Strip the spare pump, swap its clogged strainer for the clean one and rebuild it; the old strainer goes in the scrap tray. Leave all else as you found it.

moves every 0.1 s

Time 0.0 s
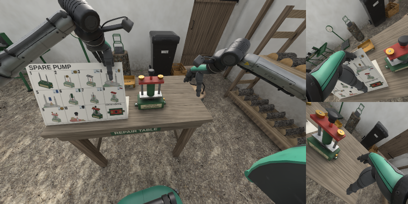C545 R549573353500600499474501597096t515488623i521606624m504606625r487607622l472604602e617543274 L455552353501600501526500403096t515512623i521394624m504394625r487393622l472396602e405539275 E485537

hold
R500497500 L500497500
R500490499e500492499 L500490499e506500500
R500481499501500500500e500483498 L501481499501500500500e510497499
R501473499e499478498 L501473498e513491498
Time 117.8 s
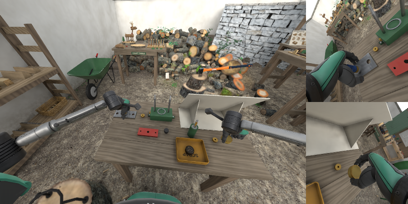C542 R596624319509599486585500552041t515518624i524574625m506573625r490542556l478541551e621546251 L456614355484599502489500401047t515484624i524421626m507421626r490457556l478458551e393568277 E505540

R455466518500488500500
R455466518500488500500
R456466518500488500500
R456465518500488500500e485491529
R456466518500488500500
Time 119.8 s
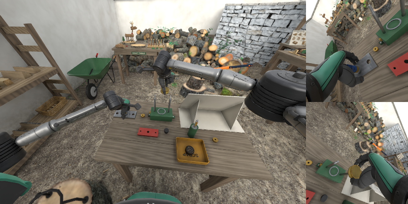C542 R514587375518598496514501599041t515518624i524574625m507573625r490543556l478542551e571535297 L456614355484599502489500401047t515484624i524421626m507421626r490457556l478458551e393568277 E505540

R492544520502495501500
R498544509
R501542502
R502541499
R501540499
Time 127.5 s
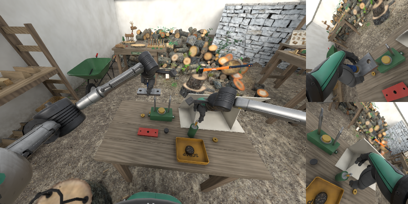C542 R558602339506600499510500600059t515510625i524584625m507584625r490540566l478539560e618541260 L495581371484599501489500401047t516484624i525421625m507421626r490457556l478458551e428560303 E505540

R506506500 L548497518e547488511
R503504500 L542512516e541495505
R501501500500500501500 L532520513e531499501
R500500499 L521521509
L513516506
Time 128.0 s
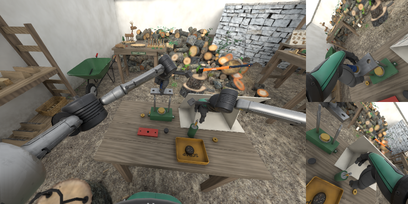C542 R559603339505600499510500599059t515510625i524584625m507584625r490540566l478539560e618541259 L512589378484599501489499401047t516484624i525421625m507421626r490457556l478458551e447557306 E505540

L508510503
L505505501t504453481i496525494
L503502500
hold
hold
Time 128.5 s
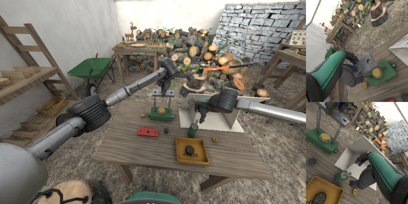C542 R559603339505600499510500599059t515510625i524584625m507584625r490540566l478539560e619541259 L514592379484599502489500401047t516484624i524421625m507422626r490457556l478458551e450558305 E505540

L500497499
hold
Lt503453482i498525494
hold
L500498499500501500500
L499500499500502500500
L498504499500502501500
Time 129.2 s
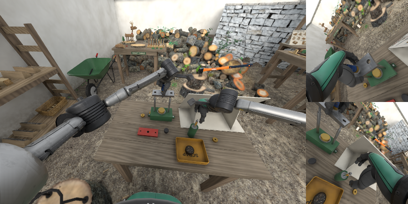C542 R559603339505600499510500599059t515510625i524584625m507584625r490540566l478539560e619541259 L514592379484599502488500401047t515484624i524421625m507421626r490457556l478458551e449558305 E505540

L499507500
L500510500500501500500
L501514499
L500518498500500500500
L499515499500497500500
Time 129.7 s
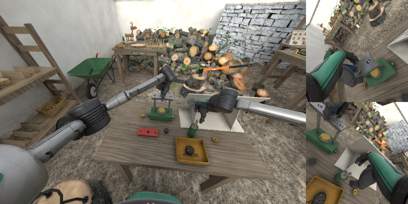C542 R559603339505600499510500599059t515510625i524584625m507584625r490540566l478539560e619541259 L514600379484599502487499401047t515484624i524421625m507421626r490457556l478458551e449561304 E505540

L499506500500495500500
L501500499500498500500
L502498498501503500500
L501498498501507500500
L498498499500507500500
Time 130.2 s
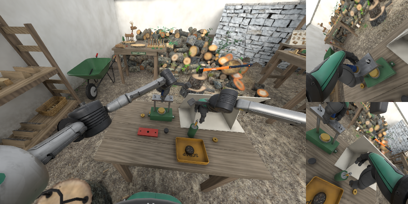C542 R559603339505600499510500599059t515510625i524584625m507584625r490540566l478539560e619541259 L514602379484599502487500401047t515484624i524421625m507421626r490457556l478458551e449562304 E505540

L498498500500502500500
L500498500500497500500t503454481
L501498499500493500500
L502497499500493500500
L500498499500498500500
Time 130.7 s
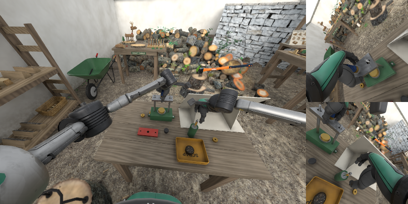C542 R559603339505600499510500599059t515510625i524584625m507584625r490540566l478539560e619541259 L514603379484599501490500400047t513484624i524422625m507421626r490457556l478458551e450562303 E505540

L498498500500504500500
L498499499500507500500
L501498499500507500500
L501498499500502500500
L500498499500497500500
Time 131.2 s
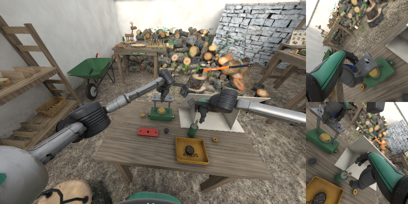C542 R559603339505600499510500599059t515510625i524584625m507584625r490540566l478539560e619541259 L514603379484599502483499401047t515484624i524421625m507421626r490457556l478458551e449563303 E505540

L500500499
L500501499
L500501499
L500500499
hold
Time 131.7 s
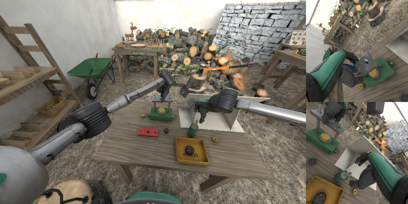C542 R559603339505600499510500599059t515510625i524584625m507584625r490540566l478539560e619541259 L514604379484599502486500401047t514484624i524422625m507421626r490457556l478458551e449563303 E505540

hold
L502494499502498506500
L503489499503496511500
L502490499503493510500
L500497499501492505500
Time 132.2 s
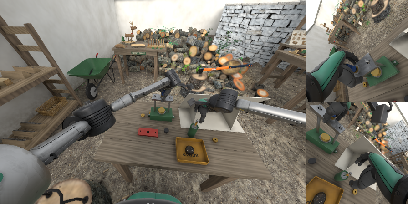C542 R559603339505600499510500599059t515510625i524584625m507584625r490540566l478539560e619541259 L514602379475597503491501400047t513484624i524422625m507421626r490457556l478458551e454561304 E505540

L501500499500498501500
L502499500500505500500e496498501
L500497500500510500500t506453482e488499501
L498497500500510500500
L498497498500503500500
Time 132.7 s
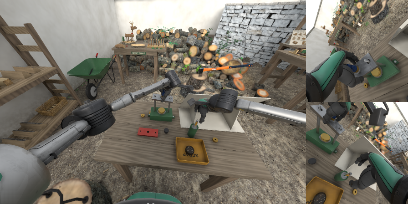C542 R559603339505600499510500599059t515510625i524584625m507584625r490540566l478539560e619541259 L514603379474596505485501401047t516484624i524421625m507422626r490457556l478458551e453561304 E505540

L500497497500495500500
L502497498500490500500
L502497500501490500500
L500497500501497500500
L498498499500506500500
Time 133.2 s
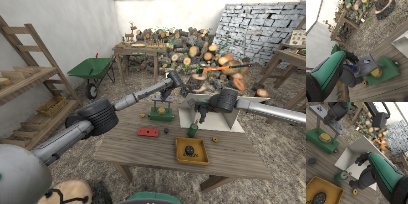C542 R559603339505600499510500599059t515510625i524584625m507584625r490540566l478539560e618541259 L514603379474596503495501400047t514484624i524422625m507421626r490457556l478458551e456560304 E505540

L499498498500511500500
L501498498500510500500
L502497499500502500500
L501497500500495500500
L500497499500490500500
